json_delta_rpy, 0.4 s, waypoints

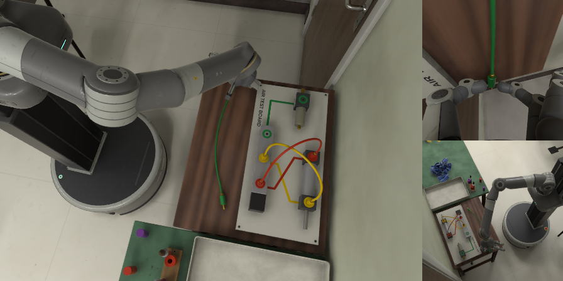R 641 265 18, -7 36 -93, -96 23 16, 19, tips 0 -23 157, 30 121 160, 0 19 159, -30 123 158. Camera 714 -340 1008, -11 33 -94, 97 23 -3

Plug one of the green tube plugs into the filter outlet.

{"arm": {"position": {"x": 0.2, "y": 0.1, "z": -6.2}, "grip": 0.15, "thumb": {"thumb_x": 0.0, "thumb_y": -0.5, "thumb_z": 0.3}, "index": {"index_x": 0.0, "index_y": 3.2, "index_z": -3.3}, "middle": {"middle_x": 0.0, "middle_y": 3.6, "middle_z": 1.5}, "ring": {"ring_x": 0.0, "ring_y": 1.3, "ring_z": -0.9}}}
